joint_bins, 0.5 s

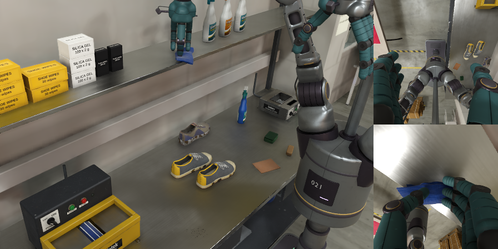R joints -15 7 -76 73 -4 87 77, 325 -778 735, -1 -2 -100, -73 -68 2, 37, tips 0 -34 232, 37 31 235, 0 32 235, -37 31 234. L joints -48 16 -4 63 -14 115 129, 453 -4 958, 0 0 -100, 0 -100 0, 202, tips 0 120 232, 37 -117 234, 0 -117 234, -37 -117 234. Torso joints 377. Camera 1593 406 1373, -64 -56 -53, -68 73 5

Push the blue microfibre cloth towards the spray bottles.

118 112 140 136 106 126 79 49 128 128 128 128 128 128 128 128 128 128 128 128 128 128 128 128 128 128 128 255 128 128 128 128 128 128 128 128 128 128 128 128 128
